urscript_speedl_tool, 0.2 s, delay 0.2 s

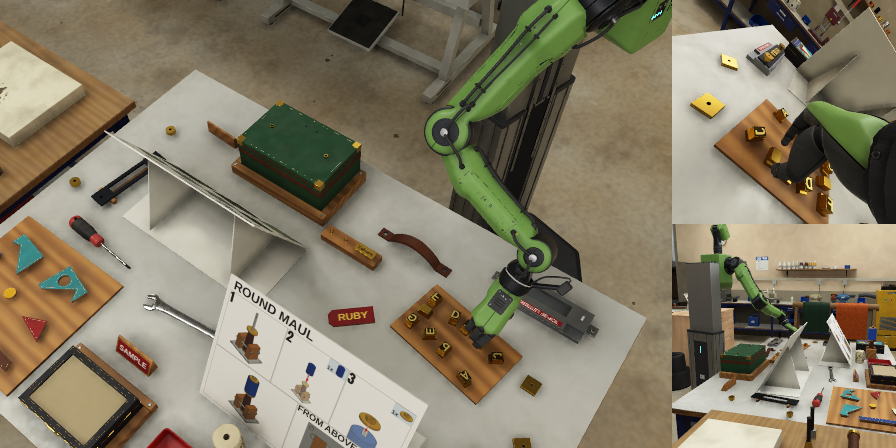R 292 1287 639, -13 99 7, -64 -3 -77, 19, tips 15 23 124, 15 70 125, 6 43 75, -10 40 66. Base. Camera 2150, -1 81 58, 100 1 0

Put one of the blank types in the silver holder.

speedl(in_tool([0.003, 0.001, 0.015, 0.01, -0.01, 0.00]), a=5)
rq_move(227)
set_thumb([0.000, 0.007, 0.000])
set_index([0.000, -0.009, 0.000])
set_middle([0.000, 0.000, 0.000])
set_ring([0.000, 0.000, 0.000])
set_base([0.000, 0.000, 0.00])
